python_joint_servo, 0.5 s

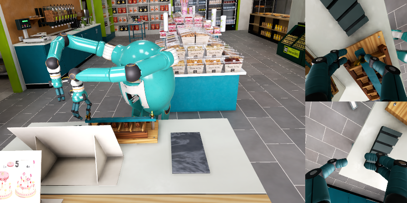R joints 115 81 -108 106 106 -71 -18, 456 -313 164, 0 0 -100, 50 87 0, 36, tips 0 -27 130, 12 26 131, -12 26 130. L joints 100 18 -73 68 -92 90 -112, 496 -73 133, 0 0 -100, -100 2 0, 42, tips 0 29 145, 12 -30 146, -12 -30 146. Torso joints 467. Base. Camera 1239 892 696, -76 -51 -40, -53 84 -5
right.servo_j([2.000, 1.410, -1.891, 1.852, 1.853, -1.231, -0.316])
right.gripper.move(0.036)
right.move_thumb(0.000, -0.027, 0.130)
right.move_index(0.012, 0.026, 0.131)
right.move_middle(-0.012, 0.026, 0.130)
left.servo_j([1.753, 0.320, -1.273, 1.179, -1.602, 1.563, -1.946])
left.gripper.move(0.042)
left.move_thumb(0.000, 0.029, 0.145)
left.move_index(0.012, -0.030, 0.146)
left.move_middle(-0.012, -0.030, 0.146)
torso.move(0.467)
base.move(0.000, 0.000, 0.000)

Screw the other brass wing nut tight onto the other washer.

right.servo_j([2.002, 1.410, -1.891, 1.855, 1.852, -1.232, -0.313])
right.move_thumb(0.000, -0.028, 0.130)
right.move_index(0.012, 0.025, 0.131)
left.servo_j([1.736, 0.365, -1.275, 1.253, -1.604, 1.562, -1.921])
left.gripper.move(0.049)
left.move_thumb(0.000, 0.037, 0.146)
left.move_index(0.012, -0.030, 0.147)
left.move_middle(-0.012, -0.029, 0.147)
